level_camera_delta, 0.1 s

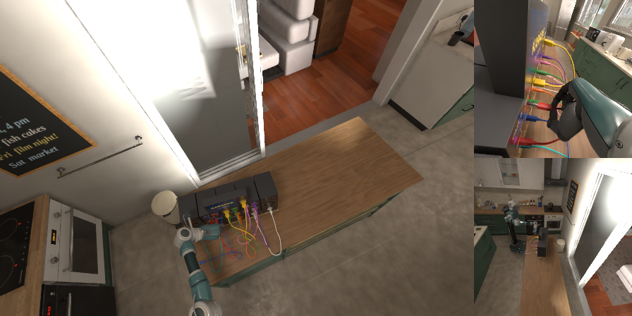R -267 1151 302, 14 91 40, 99 -15 0, 0, tips 16 37 106, 19 53 108, 7 45 62, -10 43 55, -22 42 51. Base. Camera 2213, -12 84 53, 99 14 0

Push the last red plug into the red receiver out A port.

R499498505506500501500t502507497i501493496m500500500r500500500l501499501 B500500500
